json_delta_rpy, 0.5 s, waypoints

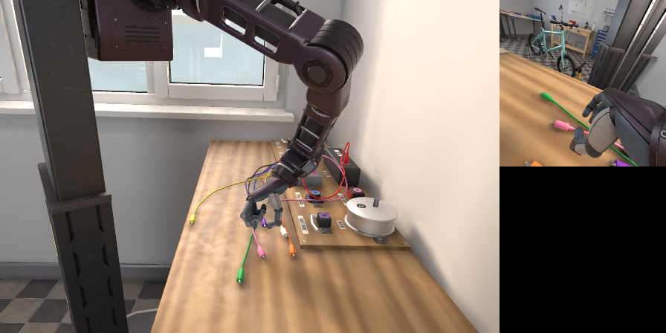R 206 -290 42, -23 -38 -90, -85 53 0, 11, tips 14 23 91, 14 56 91, 5 36 62, -8 33 56, -18 33 50. Base. Camera -176 -764 420, 55 76 -36, 82 -58 3

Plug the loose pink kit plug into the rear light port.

{"arm": {"position": {"x": -20.8, "y": -27.9, "z": -44.1}, "rotation": {"roll": 0.1, "pitch": 0.3, "yaw": 8.5}, "thumb": {"thumb_x": -0.1, "thumb_y": 0.1, "thumb_z": 0.0}, "index": {"index_x": -0.1, "index_y": -0.2, "index_z": 0.0}, "middle": {"middle_x": 0.0, "middle_y": 0.2, "middle_z": -0.4}, "little": {"little_x": -0.2, "little_y": 0.4, "little_z": -0.5}}, "base": {"forward": 0.0, "left": 0.2, "turn_left": 0.0}}
